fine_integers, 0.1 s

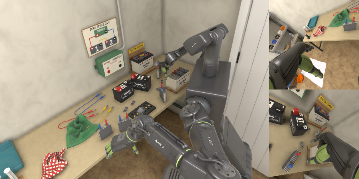R 361 -376 185, -1 -1 -100, 69 -73 0, 49, tips 15 2 124, 15 90 126, 6 44 74, -10 40 66, -21 39 59. L 298 399 305, -1 1 -100, -96 -29 1, 96, tips 15 12 123, 21 -106 124, 4 -106 125, -13 -107 122, -28 -104 102. Base. Camera -21 816 1040, 37 -70 -61, -91 -40 -10
36117,-37555,18469,29156,11608,-198,4944,1520,244,12446,1535,9025,12584,604,4350,7436,-1006,4028,6575,-2117,3940,5940,29810,39949,30495,-25193,18756,189,9600,1503,1197,12309,2110,-10566,12424,397,-10619,12530,-1255,-10691,12154,-2815,-10437,10222,0,0,0

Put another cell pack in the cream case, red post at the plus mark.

35795,-33477,18096,29668,10368,-106,4979,1514,195,12449,1538,9044,12583,605,4351,7447,-1010,4028,6575,-2153,3963,5909,29844,40010,30448,-25197,18763,185,9600,1500,1195,12309,2112,-10563,12424,396,-10617,12530,-1257,-10692,12153,-2817,-10435,10224,-1,10,3
